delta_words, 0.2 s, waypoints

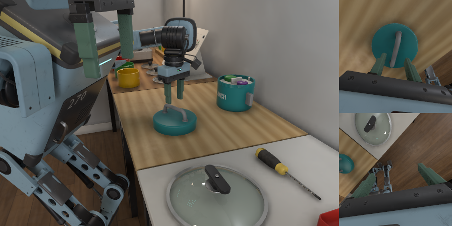R -94 90 396, 0 100 0, -26 0 -97, 110. L 11 330 823, 0 100 0, -72 0 -70, 47. Base. Camera 438, -1 43 90, 100 2 0

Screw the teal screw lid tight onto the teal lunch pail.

R right 0 L right 1 down 21 tipaway 0 close 4
